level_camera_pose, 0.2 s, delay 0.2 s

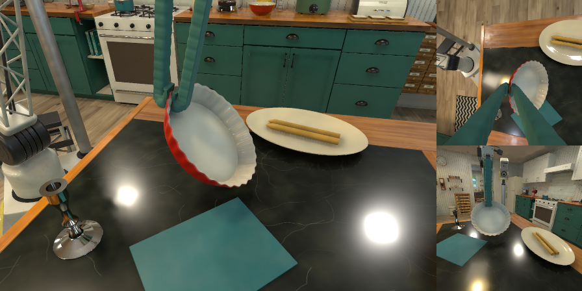R -95 233 513, -21 98 8, 94 22 -28, 5. Camera 447, 0 57 82, 100 0 0
R476558378479598508594522472005

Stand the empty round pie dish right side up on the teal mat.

R483558353484598510583519448000
